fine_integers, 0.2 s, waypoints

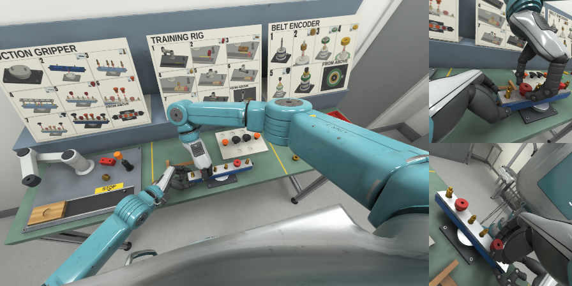R 369 -47 84, 0 0 -100, -98 -18 0, 24, tips 15 27 125, 21 67 126, 4 66 126. L 367 4 45, 0 -79 -62, -100 -1 0, 17, tips 15 -25 124, 14 -69 125, 6 -45 63. Base. Head -14 54. Camera 106 -18 615, 56 -14 -81, -25 -97 0
36903,-4698,8431,24109,-20132,-17,2425,1504,2714,12461,2072,6666,12556,405,6612,12585,36725,405,4514,16862,-16721,8185,1668,1489,-2540,12381,1440,-6939,12517,643,-4477,6273,0,0,0,-2502,9499

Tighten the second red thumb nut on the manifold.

36892,-4694,8408,22705,-21701,-13,499,1699,4699,11844,2080,5442,12177,404,5944,12295,36688,444,4570,16854,-16714,8134,183,1846,-6046,10975,2102,-3314,10939,644,-4487,6275,-57,33,5,-2587,9446
